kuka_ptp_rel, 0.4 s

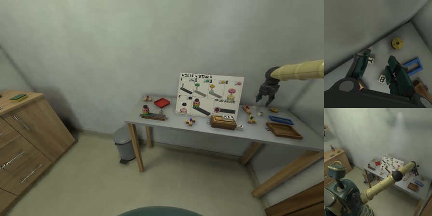R joints 136 39 8 69 -59 -54 60, 872 -708 891, 20 -33 -92, -84 -54 1, 49. Torso joints 451. Camera 138 5 1316, 81 5 -58, 6 -100 0

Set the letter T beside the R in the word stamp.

PTP_REL {A1 -2.56, A2 -0.56, A3 0.10, A4 -1.56, A5 0.82, A6 0.85, A7 0.79}
